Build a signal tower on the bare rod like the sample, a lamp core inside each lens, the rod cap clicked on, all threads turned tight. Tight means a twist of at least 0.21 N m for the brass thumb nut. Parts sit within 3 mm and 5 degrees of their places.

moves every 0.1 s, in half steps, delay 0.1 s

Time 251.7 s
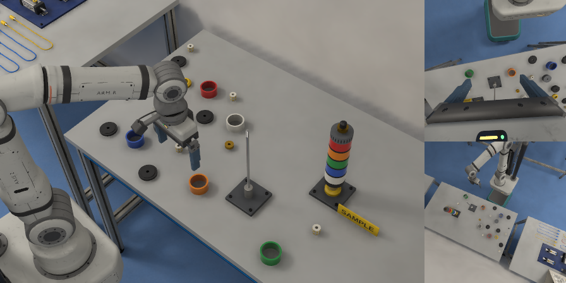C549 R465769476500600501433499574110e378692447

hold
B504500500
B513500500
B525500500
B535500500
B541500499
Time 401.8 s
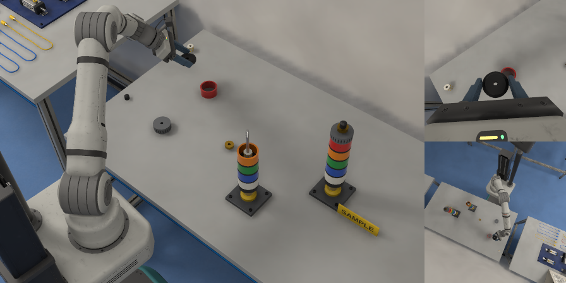C549 R464825624570571509512500401059e414726542

R536450404497516499500
R536450404498516501500
R537450406500516500500
R537448406500516500500
R535448407497516499500
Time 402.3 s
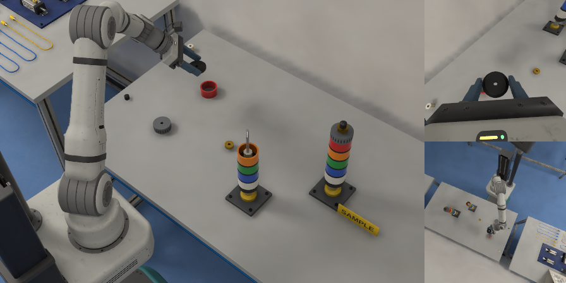C549 R474812599571571500499501400059e417711526

R535448407498516501500
R535448405500516500500
R536448404500516500500
R535448407499516498500
R535450407497516499500
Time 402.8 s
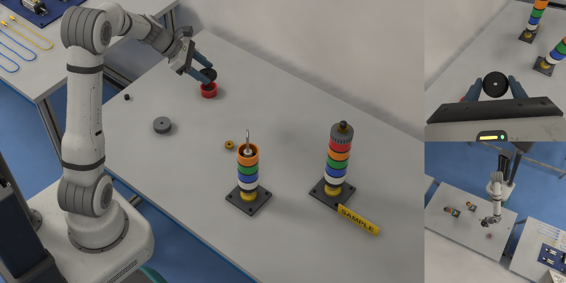C549 R483799574570571490485500401059e418701507

R536450404498516501500
R536452404500516500500
R536454404500518500500
R536456404499518498500
R536458402498518501500
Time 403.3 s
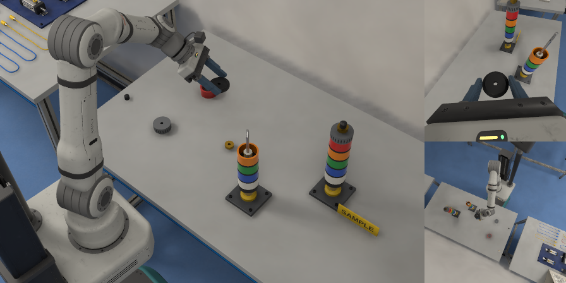C549 R492787549567571480471500404059e416695489

R535462400498518501500
R537466400500518500500
R537474400499518498500
R537482398499518498500
R533492407497518499500
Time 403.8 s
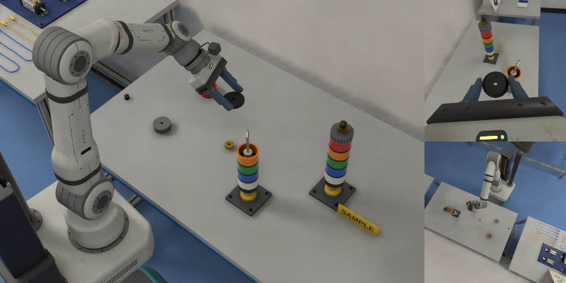C549 R502778523563571469456500410059e412692476

R529502419498516501500
R523508440500512500500
R516510459500508500500
R509508476
R505506488
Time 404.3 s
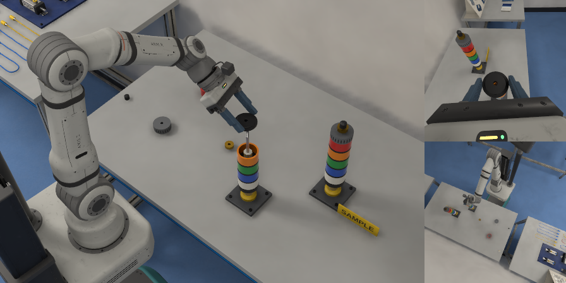C549 R508779506559571462447500415059e412692474

hold
hold
hold
R500506500
R500510500
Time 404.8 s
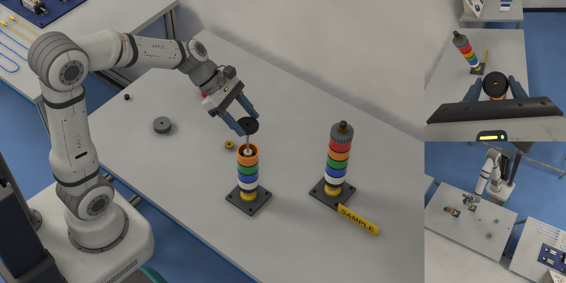C549 R508780505559571462447500415059e412692474

R500514500
R500514500
R500520500
R500528500
R500536500
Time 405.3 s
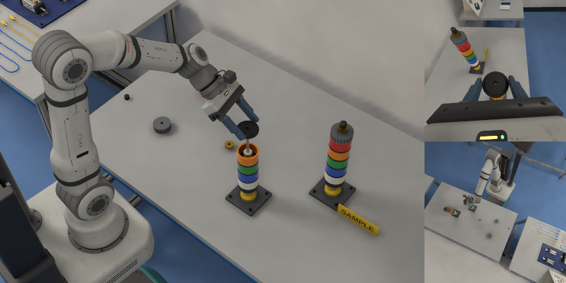C549 R508786505560571462446500416059e414692476

R500542500
R498552501
R498560501
R500556500
R500544500
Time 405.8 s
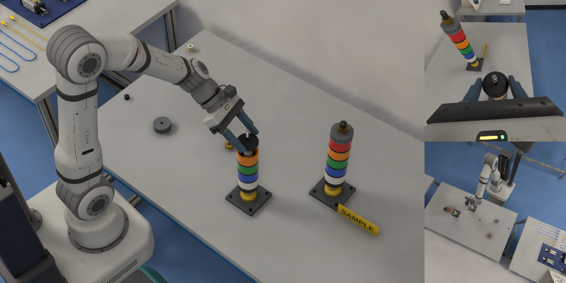C549 R508799505560571462446500416059e421694482

R500528500
R498518501
R500510500
R500506500
hold
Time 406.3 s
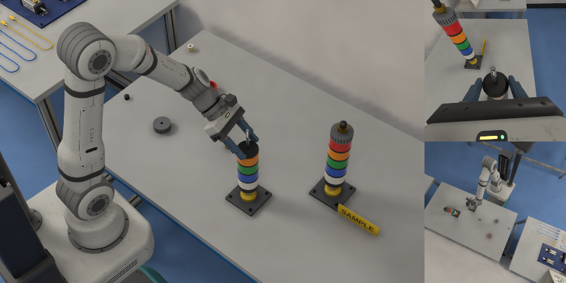C549 R509803505560571462446500416059e424695485

hold
hold
R500500500500500500515
hold
hold
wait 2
